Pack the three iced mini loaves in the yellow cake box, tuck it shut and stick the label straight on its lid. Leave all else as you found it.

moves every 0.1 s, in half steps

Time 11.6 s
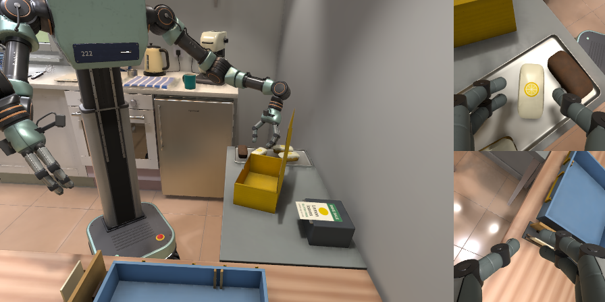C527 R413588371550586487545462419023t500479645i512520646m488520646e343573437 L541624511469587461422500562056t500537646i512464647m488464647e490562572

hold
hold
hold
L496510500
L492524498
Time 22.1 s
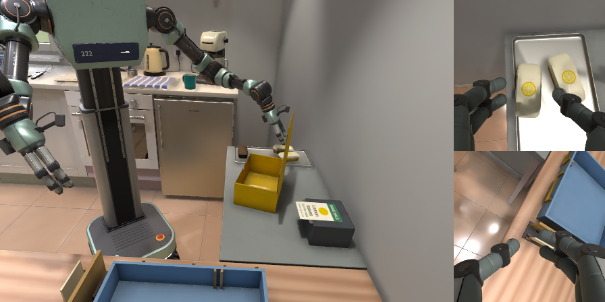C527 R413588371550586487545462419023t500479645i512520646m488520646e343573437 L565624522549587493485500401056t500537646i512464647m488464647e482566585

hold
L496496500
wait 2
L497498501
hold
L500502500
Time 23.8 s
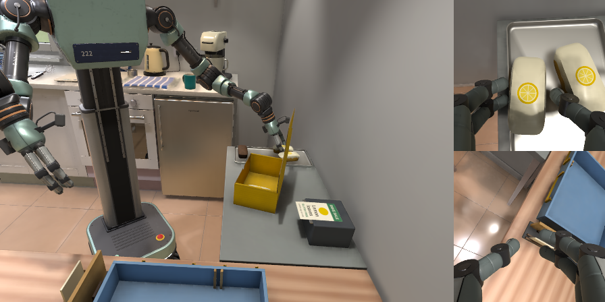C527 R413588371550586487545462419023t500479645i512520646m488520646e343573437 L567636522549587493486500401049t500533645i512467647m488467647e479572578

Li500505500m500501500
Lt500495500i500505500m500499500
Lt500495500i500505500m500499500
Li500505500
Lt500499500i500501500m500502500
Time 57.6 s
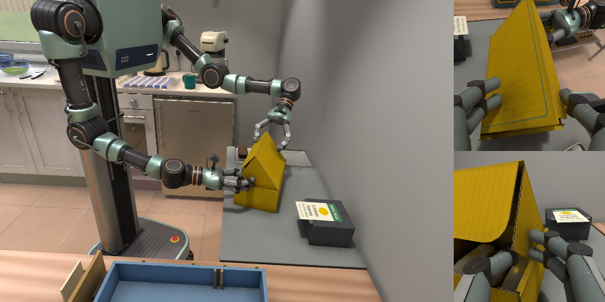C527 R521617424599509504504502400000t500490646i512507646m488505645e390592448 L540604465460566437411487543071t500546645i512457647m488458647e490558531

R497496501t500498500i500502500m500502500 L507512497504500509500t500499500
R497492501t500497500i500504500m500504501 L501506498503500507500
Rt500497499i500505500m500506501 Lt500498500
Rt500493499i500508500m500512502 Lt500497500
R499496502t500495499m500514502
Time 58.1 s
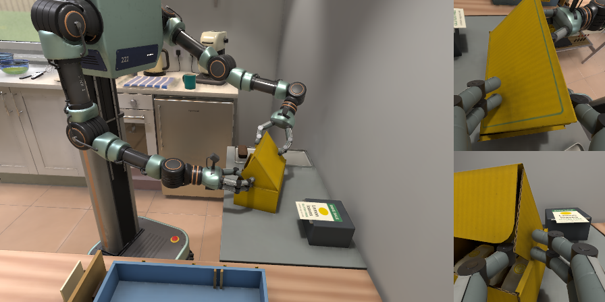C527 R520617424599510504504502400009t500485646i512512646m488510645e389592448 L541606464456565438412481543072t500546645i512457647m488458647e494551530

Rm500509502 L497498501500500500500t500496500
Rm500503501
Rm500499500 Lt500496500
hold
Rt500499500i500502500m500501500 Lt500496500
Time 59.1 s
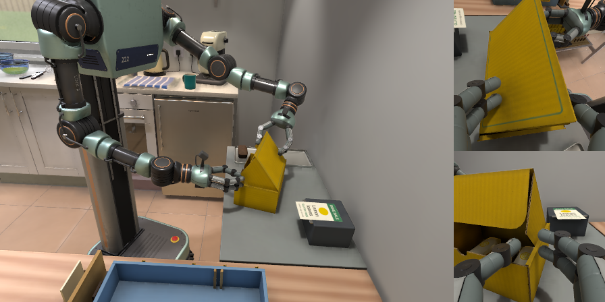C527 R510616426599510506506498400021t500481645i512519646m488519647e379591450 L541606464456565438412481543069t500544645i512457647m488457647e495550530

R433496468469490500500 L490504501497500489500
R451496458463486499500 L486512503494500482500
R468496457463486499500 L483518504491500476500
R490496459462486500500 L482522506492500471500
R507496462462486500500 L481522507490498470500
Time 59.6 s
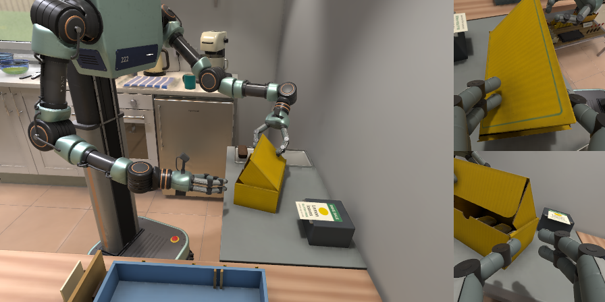C527 R499616417598513513517468407021t500481645i512519646m488519647e369589436 L539609465467568435410498544069t500543645i512457647m488457647e484566533

R526496465462486500500 L482522506490500470500
R541498467462486500500 L482524506490500470500
R555498471462486500500 L485518505492500474500t500499501
R563500473462486500500 L488512504493500481500
R570502475461486502500 L492506502495500490500
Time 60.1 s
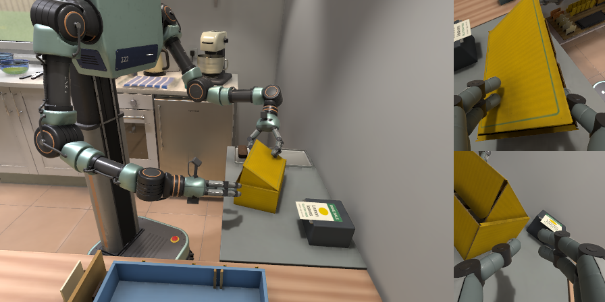C527 R510616409596519520528440425021t500481645i512519646m488519647e381589427 L536613466483569430412522543070t500543646i512457647m488456647e472577537

R570504477461486502500 L496504502t500499500
R566506480462486500500
R564508480462486500500
R555510482462488500500 Lm500502500
R550510484461488502500 Lm500503499
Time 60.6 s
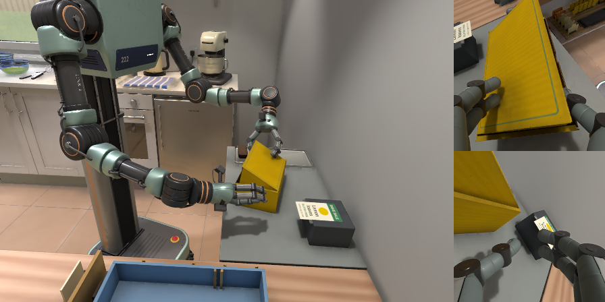C527 R526618403593526524535421450021t500481645i512519646m488519647e402587422 L535614466484569429413524542070t500544646i512457647m488456647e471578537

R551512486461486502500 Lt500499499
R562508486462486500500
R565508490462486500500
R558510493464488501500
R543508496468490502500 Lm500503500
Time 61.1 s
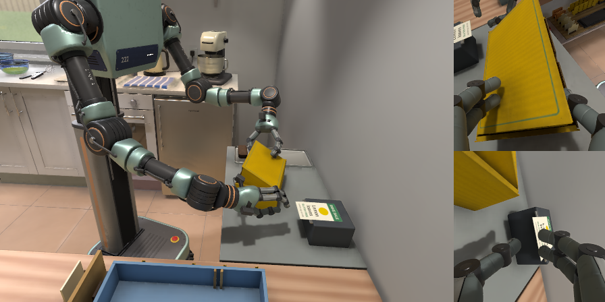C527 R542622400590536525540409487021t500481645i512519646m488519647e420580420 L535614466484569429413524542071t500545645i512457647m488456646e471578537

R527504498478492501500
R512502500487496502500 L497498501m500504501
hold
R499498502
Lt500498501
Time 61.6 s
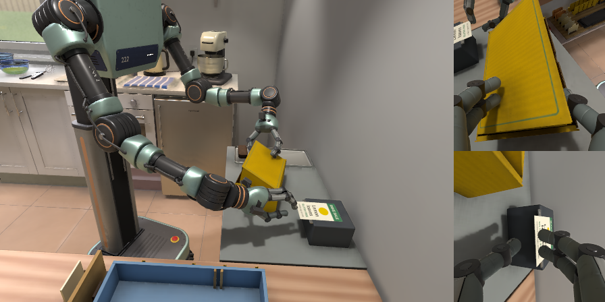C527 R546623400589539525541409498021t500481645i512519646m488519647e426577420 L535614466484569429413524542071t500544645i512457647m488456647e471578537

Lt500500501i500498500m500502500
L493498503501500503500t500510501i500489500m500493500
L487498506503500507500t500513500i500488500m500489500
L483502508505500510500t500513500m500489500
L484506507504500512500t500506499m500491499
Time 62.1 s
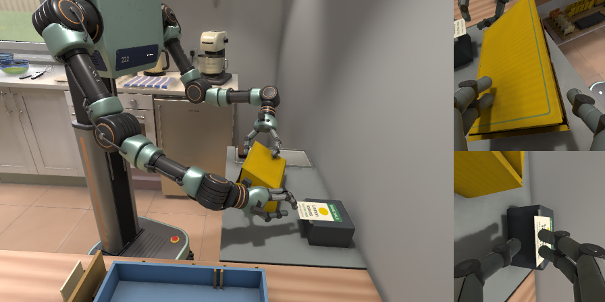C527 R546623399589539524541409498021t500481645i512519646m488519647e426577420 L533614467481569430412519543092t500556646i512447647m488447647e470578538

L485512505504500517500t500500499
L488518504506500520500m500498500
L493518503506500520500t500498500
L496514502507500519500m500502501
L497508501506500513500m500504501
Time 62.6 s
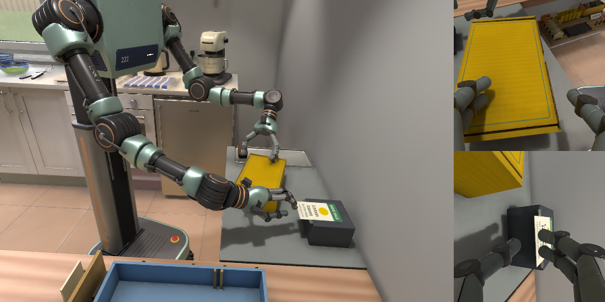C527 R546623399589539524541409498021t500481645i512519646m488519647e426577420 L531617468471569433410504543096t500556645i512445647m488440646e474576537

Lm500505501
Lm500505501
L496506502m500507501
Li500501500m500505501
R507498500 L496500502t500491500i500509500m500512501
R519498500 L496492502t500489500i500511500m500514501
R528496501 L496484502498498503500i500511500m500514501
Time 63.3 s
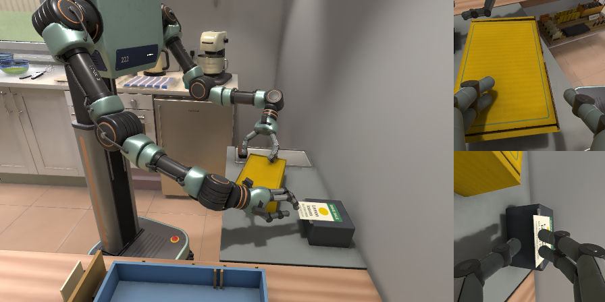C527 R547623399589539524541409498021t500481645i512519646m488519647e428576419 L531617468470569434410503543088t500552646i512450647m488445646e475575536

R528496501t500501500i500499500m500498500 L496476502494496499500t500495500i500511500m500512500
R525496501t500504500i500496500m500495500 L498476503489494495500t500497500i500512500m500512500
R521494501m500495500 L496476502485492493500t500496500i500505500m500512500
R513494501t500504500i500496500m500495500 L496478502487492494500t500494500i500505500m500505500
R506496501t500504500i500496500m500495500 L496480502490494494500t500490500i500503500m500505500
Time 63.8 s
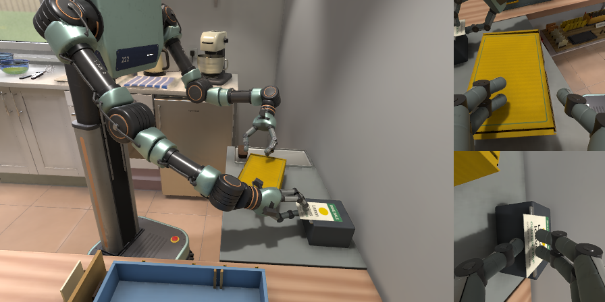C527 R554623399589539525541409498013t500485645i512515646m488514647e437569418 L531611468476564427408509538061t500542646i512464647m488465647e470579540

Rt500504500i500496500m500495500 L497484501491494495500t500498500i500504500m500502500
Rt500504500i500496500m500495500 L496492502493496496500t500499500i500501500m500501500
Rt500504500i500495500m500495500 L497494501t500499500i500501500m500501500
Rt500504500i500495500m500494500 Lt500496500i500502500m500502500
Rt500504500i500495500m500499499 Li500501500m500501500
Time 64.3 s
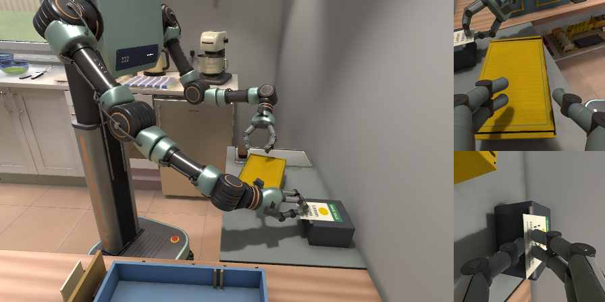C527 R555623399589539524541409498003t500489645i512510646m488509647e437568418 L531609468480561423407513535054t500537646i512467647m488466647e468580541

Rt500505500i500495500 Li500502499m500502499
Rt500502499i500499499m500495498 Li500499500m500500499
Li500499500
Lm500499500
L499498502
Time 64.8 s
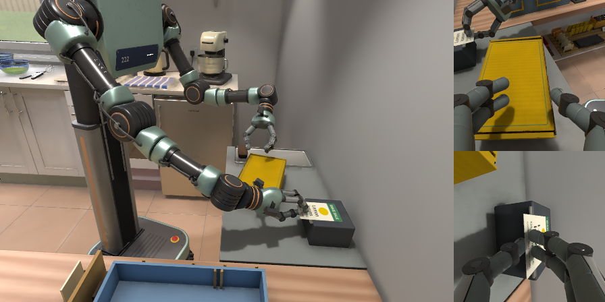C527 R555623399589539524541409498000t500490646i512507646m488508647e437568418 L531609468480561423407513535050t500534646i512467647m488467646e468580541

Rm500496499
R496496502 L499498506
hold
L498498503
hold
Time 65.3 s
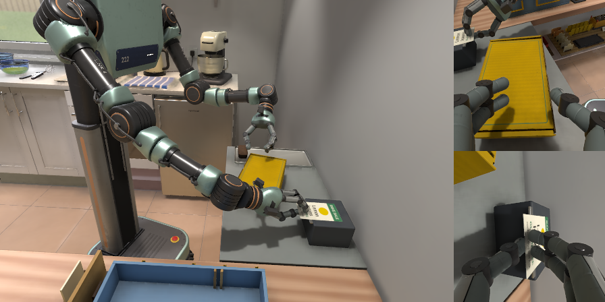C527 R555623399589539524541409498000t500490646i512507646m488508647e437569418 L531609468480561423407513535050t500534646i512467647m488467646e468580542

hold
R493482503 Lt500494500i500506500m500505501
R491470504 Lt500488500i500512500m500511501
R486462503t500503499 Lt500488500i500512500m500512500
R483458501t500502499m500497499 Lt500495500i500504500m500505500
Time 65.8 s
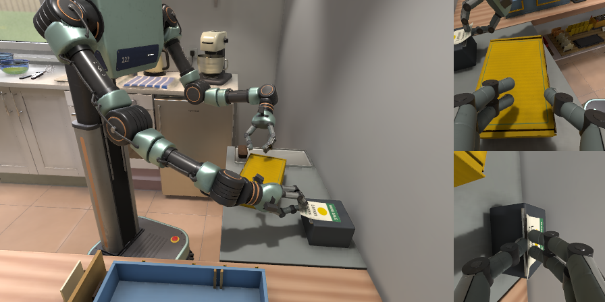C527 R554619399589539524541409498000t500491645i512507646m488506647e433572419 L531609468480561423407513535032t500525646i512476647m488475647e468580542

R477446503499500497500 Lt500497499i500503499m500503499
R469436505500500496500 Lt500496500i500504500m500504500
R462428505500500496500i500499500m500499499 Lt500497499i500503499m500502499
R461426502500500496500
R467438503 Lt500498500i500502500m500503500
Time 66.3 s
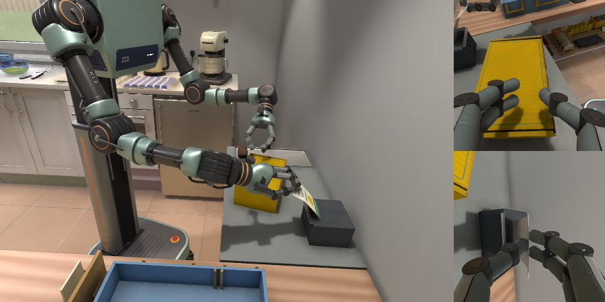C527 R546603399590537524539408498000t500491645i512507646m488505646e421579419 L531609468480561423407513535023t500520645i512481646m488480646e468580542

R475452503499498497500 Li500501500m500501500
R487472502 Lt500499500
Li500501500m500501500
R499498502501500498500 Lt500499500
hold
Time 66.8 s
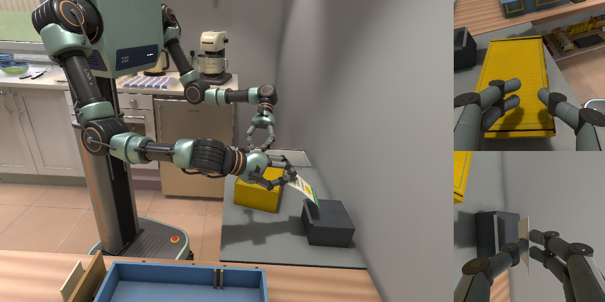C527 R543597400590536525538407498000t500491645i512507646m488506646e418581418 L531609468480561423407513535020t500519645i512482646m488481646e468580542

hold
hold
Lt500501500
B500504498
B499516494
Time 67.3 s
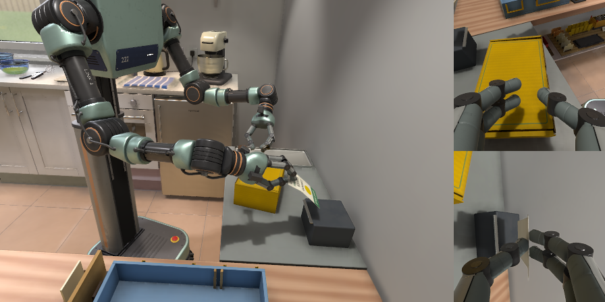C527 R543597400590536525537407498000t500491645i512507646m488506646e418581419 L531609468480561423407513535020t500519645i512482646m488482646e468580542

B498532488
R501494510 B497547483
B497555480
B497556480
B498549482
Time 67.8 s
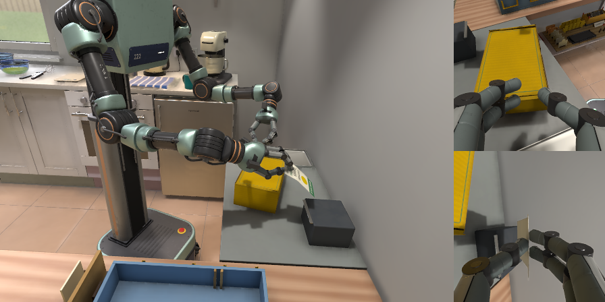C527 R544596414591536519537407496000t500491645i512507646m488506646e420581439 L536609483475561424409513540020t500519645i512482646m488482646e477580559

B499537486
B499519492
hold
hold
hold
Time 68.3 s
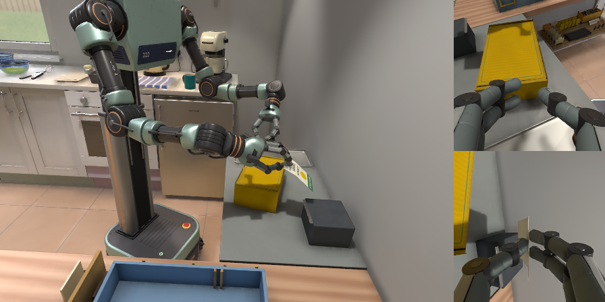C527 R544597418592536517537407495000t500491645i512507646m488506646e421581447 L538609487473561425410513543020t500519645i512482646m488482646e482580566

hold
hold
hold
hold
hold
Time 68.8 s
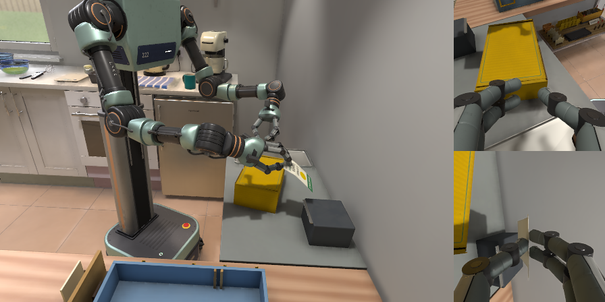C527 R544597419592536517537407495000t500491645i512507646m488506646e421581448 L538609488473561425410513543020t500519645i512482646m488482646e482580566

R494498501 L497498498
R488498516500502500500 L502500489498498499500t500496500i500504500m500504500
R479500534 L508500479498496499500
R466502556502504501500 L514502462497494498500i500504500m500504500
R453502572503506502500 L518502448497492498500t500496500i500504500m500504500
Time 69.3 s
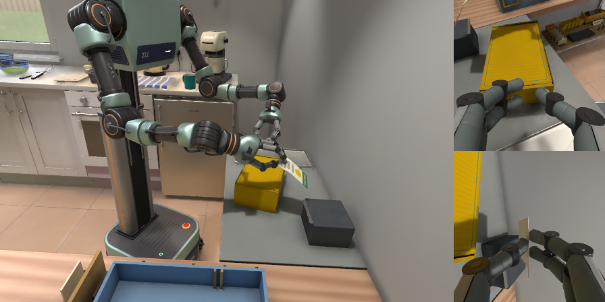C527 R541597424592536515537407494000t500491645i512507646m488506646e416584452 L540610483475560424410514540013t500516645i512486646m488485646e483579563

R447504583503508502500 L521504435495490497500t500496500i500504500m500504500
R445504586503508502500 L524504430495490497500m500504500
R446504584502506501500 L524506435495490497500t500499500i500501500m500501500
R451502576502506501500 L520504444497490498500t500499500i500501500m500502500
R462502561502504501500 L516504458497492498500t500499500m500501500
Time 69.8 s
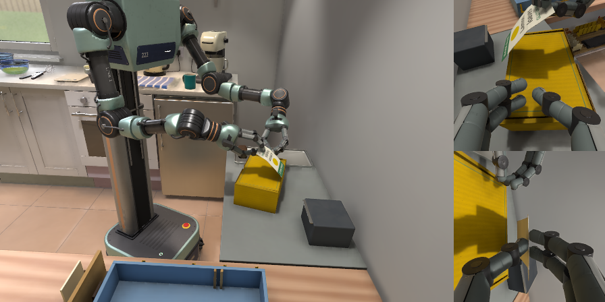C527 R527599444592538510539408489000t500491645i512507646m488506646e403591472 L546612467483557420407517532006t500512645i512489646m488489646e487572554

R474500543502504501500 L509500470498494499500
R486500519 L503500488t500499500i500501500
Lt500501500i500499500m500499500
R499498502 L499498502t500499500i500501500m500501500
R499498502
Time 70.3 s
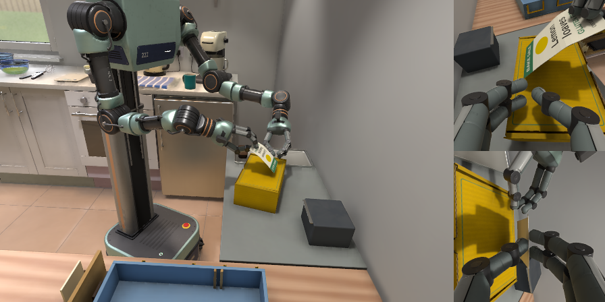C527 R524599450592538509539409488000t500491645i512507646m488506646e400591480 L547612463485557419406518530005t500511645i512489646m488489646e488570551

R499500502 L499498502498500499500
R501512503503498507500 L498498499
R501526506504498512500 L495498497t500501500
R500540504505498515500 L495498492m500499500
R495548504507500516500 L496500491
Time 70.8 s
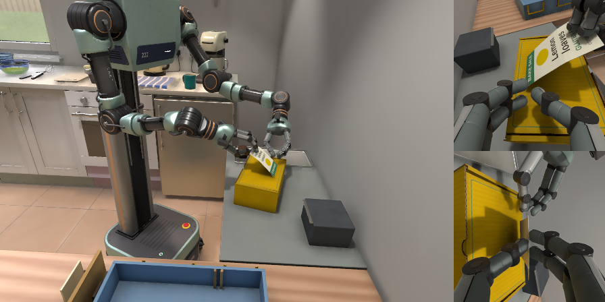C527 R524604451589544511545412486000t500491645i512507646m488506646e402591479 L547612462485556419406518530003t500511645i512490646m488491646e488570551

R492546502505500515500 L496500491
R491540504504500509500 L495500492
R492534505501500506500 L494500494
R493528503 L496500495
R494516501
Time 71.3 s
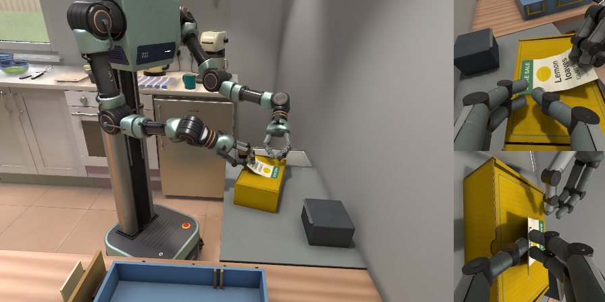C527 R523615451586550512552416483000t500491645i512507646m488506646e401591479 L547613459485556419406518530004t500511645i512490646m488490646e488569549

hold
hold
hold
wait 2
R502498501
hold
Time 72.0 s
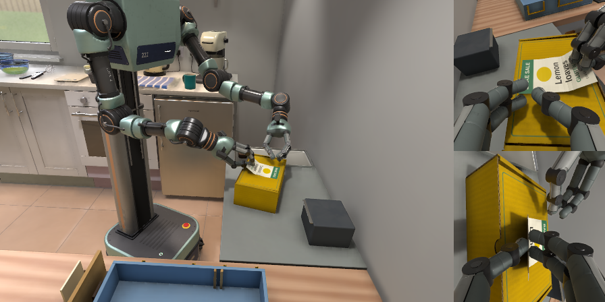C527 R523616451586550512552416484000t500491645i512507646m488506646e401591479 L547613459485556419406518530004t500511645i512490646m488490646e489569549

hold
hold
L492498483
L484500465
L479500447
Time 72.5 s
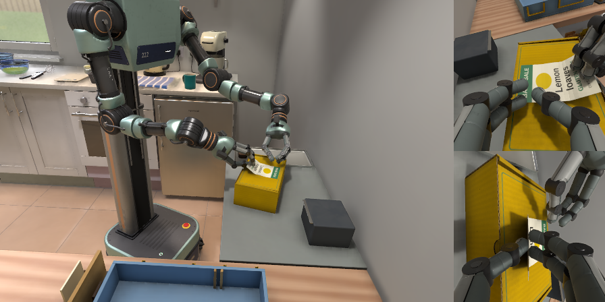C527 R523616451586550512552416484000t500491645i512507646m488506646e401591479 L545613455485556419406518530004t500511645i512490646m488490646e489567547

L479502443
L484506457
Rt500501500 L490512475
Rt500501500m500499500 L495518492
R496496502t500499500i500501500m500501500 L498518499
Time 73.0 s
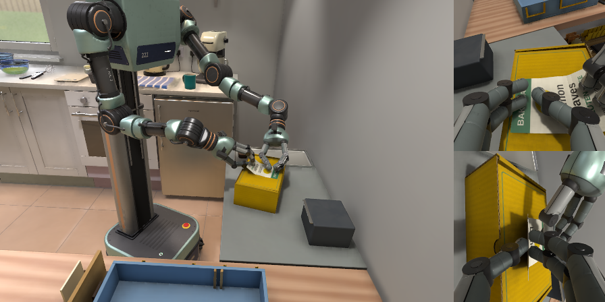C527 R523616451586550512552416484000t500491645i512507646m488506647e401591479 L542617446485556419406518530004t500511645i512490646m488490646e491561541

Rt500498500i500503500m500502500 L498510503
R494498501t500496500i500504500m500504500 L497508505
R497496501t500495500i500505500m500505500 Lm500499501
R497494501t500494499i500505500m500507500 Lm500499502
R497492501t500495499
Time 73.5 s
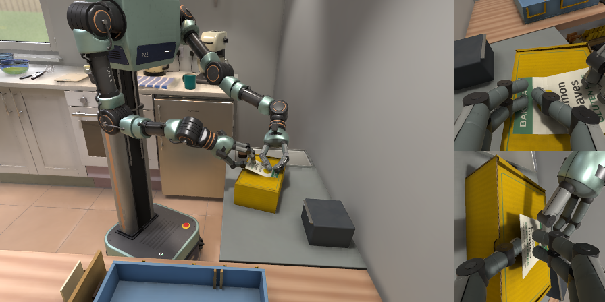C527 R523615451586550512552416484011t500484646i512513646m488512646e401591479 L543617446486556418406519529003t500511645i512490646m488492645e492559541

R497492501t500496499m500504500
R496492502i500502500
L494508506m500496502
Rt500501499 Lm500496503
Ri500500501 Lm500495503
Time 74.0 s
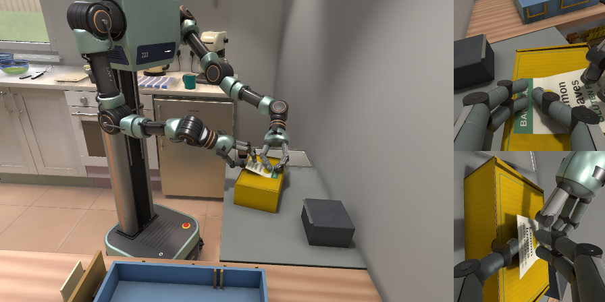C527 R523614451586550512552416484017t500481645i512515646m488515646e401591479 L543617446486556418406519529003t500511645i512490646m488492646e492560541

R493498503t500502500
Rt500502500 Lm500494503
Rt500502500
R494496501t500502500 Lm500493503
hold
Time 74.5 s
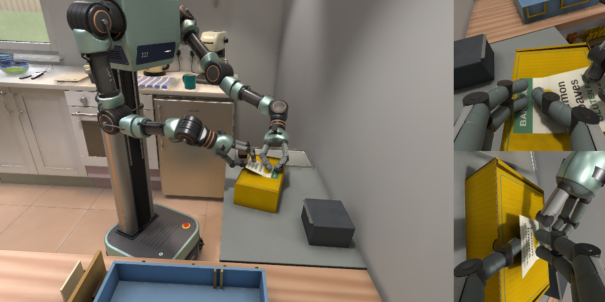C527 R522614451586550512552416484015t500483646i512515647m488515646e401591479 L543617446486556418406519529003t500511645i512490646m488492646e492560541

R494498501 Lm500493503
Lm500492503
Rt500501499
hold
Lm500492503
hold
Lm500491503
hold
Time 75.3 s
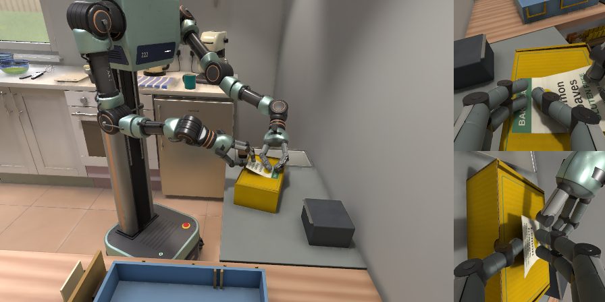C527 R522614451586550512552416484014t500484645i512515647m488515646e400591479 L543617446486556418406519529004t500511645i512490646m488490647e492560541

R497500501
R497500501
hold
Rt500500501
hold
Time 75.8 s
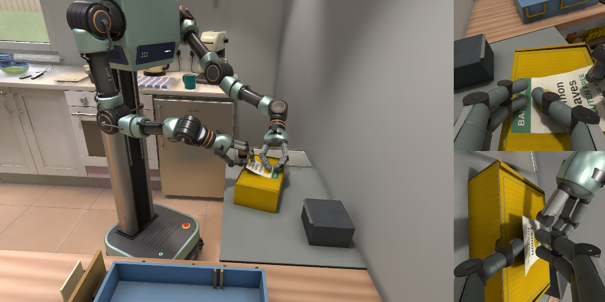C527 R521614452586550512552416484014t500484645i512515647m488515646e400591479 L543617446485556418406519530004t500511645i512490646m488490646e492560541

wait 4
R501500498
hold
Lm500493503
R500500500
hold
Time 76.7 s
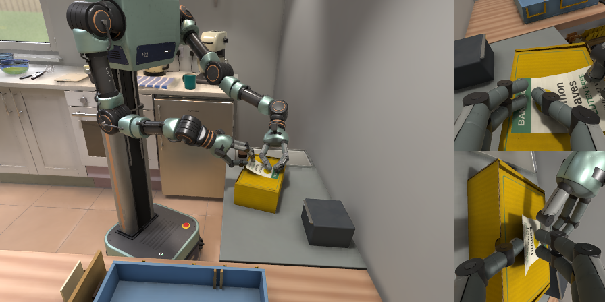C527 R521614451586550512552416484014t500484646i512515647m488515646e400591479 L543617446485556418406519530004t500511645i512490646m488490646e492560541

R493496503 L498502503
R480490506 L497492505
R485478505498498503500 L502486515
R511460497493494507500 L506484532m500498500
R544460489487488513500 L514488553m500505498
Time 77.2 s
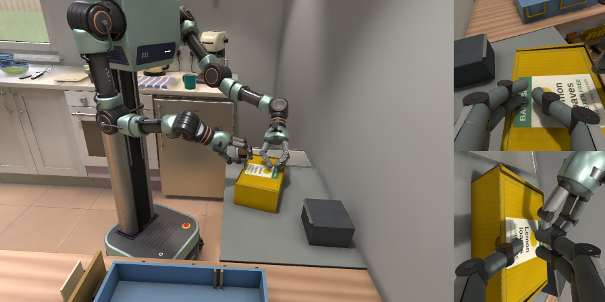C527 R519612452585552512553417485014t500484646i512515647m488515646e400591479 L543615448485557419406518530007t500511645i512490646m488484649e490563543

R570484485481484519500 L519496568m500506498
R584506481478480524500 L519502561m500505498
R588512479480478525500 L514508546
R576512479481480523500 L506512525
R554512484485486517500 L499516509
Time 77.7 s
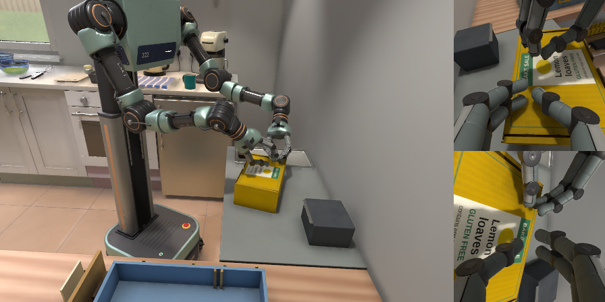C527 R540611446570570515570429510013t500484646i512515647m488515646e428584470 L548616461485556419406518530004t500511645i512490646m488490647e489569551

R534516490489492510500 L496512502
R518524494494496506500 L493510503500500500500
R503526499
R489520503
R474514508500500500500 Lm500501501
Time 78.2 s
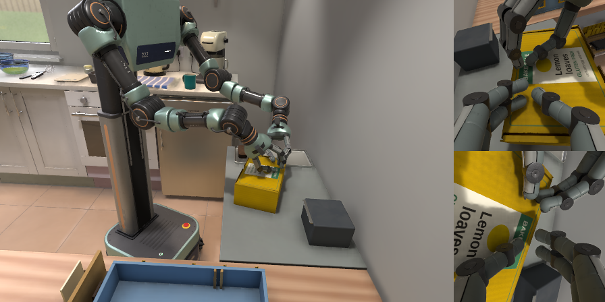C527 R545616445565574514573433516013t500485646i512515647m488515646e433581469 L548617461486556418406519529004t500511645i512490646m488489646e490568551

R466508510
R462504512t500496501 Lm500501501
R461504514t500494501
R461504514t500493502
R459504513t500493502
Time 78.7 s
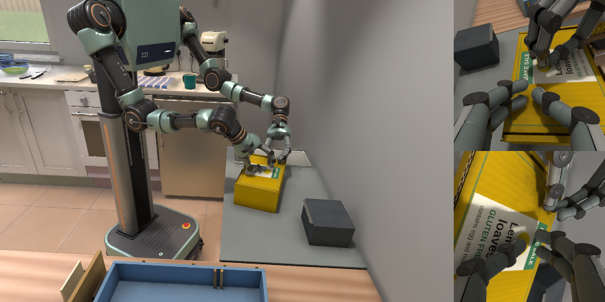C527 R536617448566574514572433516010t500487644i512515647m488515646e426585472 L548617461486556418406519529004t500511645i512490646m488490647e490568551

R459504513t500493502
R459504513t500492502
R459504513
R462506512t500492503
R470506510t500492503
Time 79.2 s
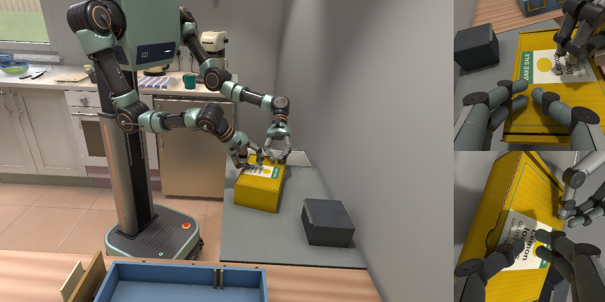C527 R526617451566574514572433516012t500486644i512515647m488515646e417588476 L548617461486556418406519529004t500511645i512490646m488490646e490568551

hold
Rt500491503
hold
Rt500491503
R494506501502500504500
R489506503502500508500t500490503
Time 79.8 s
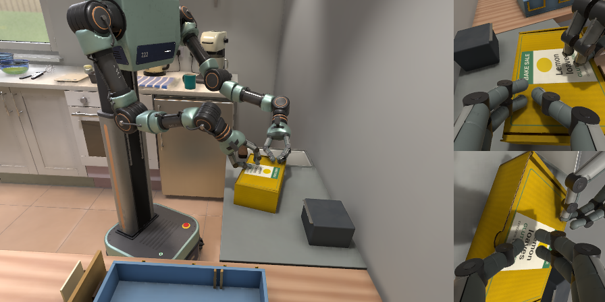C527 R525617452565575515573433516012t500485645i512515647m488515646e416588477 L548617461486556418406519529004t500511645i512490646m488490647e490568551

R486506503504500512500
R486506503505500515500
R487496502t500489503 L496500502
R490478501501500506500 L495480504
R477458491t500481502i500509500m500508500 L489460519t500509500i500490500m500490500
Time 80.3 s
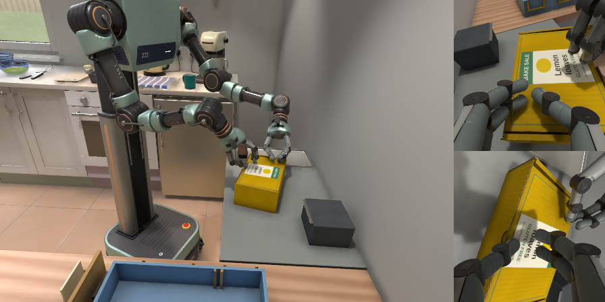C527 R522614452559579516578439515021t500477647i512515647m488515646e418588476 L548615462485556419406518529004t500512645i512490646m488490647e489569551

R455444477t500476500i500517500m500517500 L477444545t500517501i500482501m500482500
R433442464t500483498i500522500m500522500 L466442571t500524501i500478501m500479500
R423446457t500493498 L462444582t500521500i500479500m500479499
R427452458t500500499 L465450577m500486499
R444464466 L472464560
